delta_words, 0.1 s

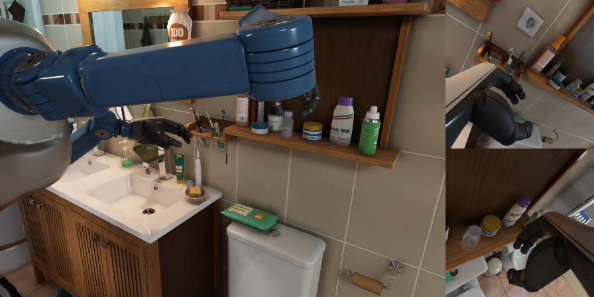R 215 209 958, 0 100 0, 100 0 -1, 48, tips 21 32 177, 34 101 178, 9 101 178, -14 57 94, -30 55 85. L -144 351 1084, 88 34 -33, -35 0 -94, 54, tips 21 -29 176, 34 -104 178, 9 -104 178, -14 -57 94, -30 -56 84. Camera 1544, 0 33 94, 100 -1 0

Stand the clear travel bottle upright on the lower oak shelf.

done
